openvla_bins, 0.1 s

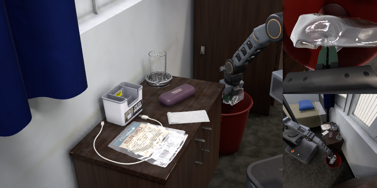R 393 20 1636, -4 74 67, 91 -24 33, 2. Camera 1106, -6 -88 -47

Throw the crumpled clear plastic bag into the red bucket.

128 128 128 128 128 128 114
